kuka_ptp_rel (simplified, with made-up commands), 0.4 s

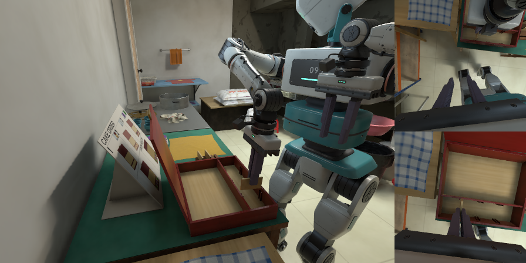R joints 107 -2 -117 84 106 -66 95, 447 46 874, 8 -3 -100, -27 -96 1, 5. L joints 102 47 -74 137 -66 100 -87, 270 160 1028, 0 0 -100, 0 -100 0, 40. Torso joints 347. Base. Camera 844 429 1260, -43 -82 -38, -88 48 -2

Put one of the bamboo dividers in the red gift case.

R: PTP_REL {A1 -1.62, A2 -0.49, A3 -0.83, A4 0.12, A5 -1.33, A6 1.24, A7 0.81}
R: GRIP(0.3)
